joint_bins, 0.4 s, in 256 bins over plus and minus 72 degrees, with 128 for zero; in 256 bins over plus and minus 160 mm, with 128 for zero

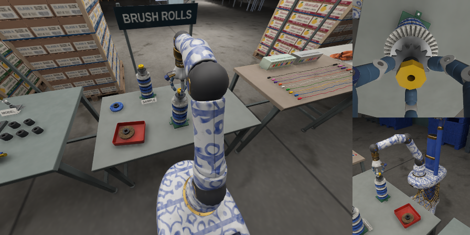R joints 3 23 -6 75 2 82 -2, 548 -58 296, 0 0 -100, 99 -12 0, 49, tips 0 -32 146, 28 17 146, -28 16 146. Torso joints 424. Base. Head -17 50. Camera 14 129 724, 61 -19 -77, -29 -96 0

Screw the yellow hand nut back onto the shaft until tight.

138 128 142 128 122 128 47 88 128 128 128 128 128 128 128 128 128 128 128 128 128 128 128
